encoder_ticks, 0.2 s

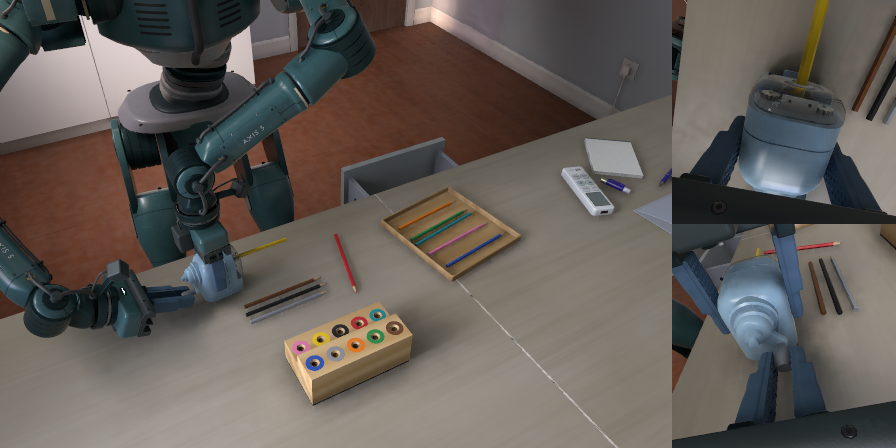R joints 45 46 -79 73 -38 62 -110, 415 -138 34, -16 90 -41, 99 17 -2, 14. L joints 85 -6 -119 80 90 -62 6, 389 -82 48, 0 1 -100, 99 16 1, 61. Torso joints 407. Base. Camera 1124 -171 762, -70 31 -65, 40 92 0
2563,2571,1152,2875,1613,2750,794,14,3020,1978,699,2955,3074,1340,2121,61,407,0,0,2048

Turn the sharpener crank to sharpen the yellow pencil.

2525,2620,1153,2953,1606,2707,786,12,3018,1977,694,2956,3066,1346,2125,44,407,0,0,2048
